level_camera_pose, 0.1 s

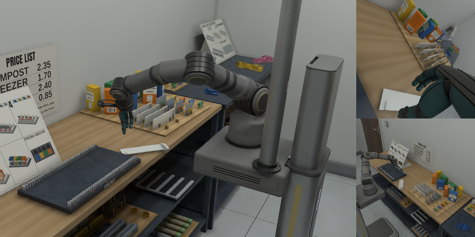R -156 645 1522, 4 100 -2, 15 1 99, 46, tips 13 10 105, 18 69 105, 3 68 105. Base. Camera 757, 2 36 93, 100 -6 0
R461661630504600498515501599046t500500500i500500500m500500500 B500500500

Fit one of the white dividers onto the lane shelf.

R473667638502600499481501598056t500495500i500505500m500505500
